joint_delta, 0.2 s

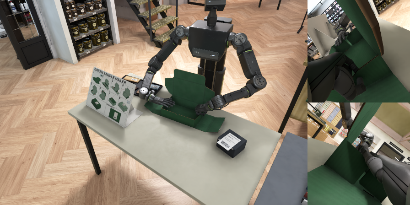R joints 30 33 -40 64 122 -73 -95, 475 -130 15, -7 60 -80, 6 80 59, 23, tips 46 89 59, 22 121 81, 3 129 85, -15 121 82, -35 102 70. L joints 40 39 -55 89 91 -65 -55, 467 110 39, -9 -9 -99, -6 99 -8, 0, tips 15 -30 89, 17 -42 90, 5 -38 53, -9 -36 47, -18 -35 43. Torso joints 752. Base. Camera 1547 428 1023, -67 -41 -62, -50 87 -5

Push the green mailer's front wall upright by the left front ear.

R501492496484496498493506t505494506i500500500m501500501r500499500l501499503 L495498499491500503491500t502487495i503515488m500500500r500501500l500500500 T499 B500500500
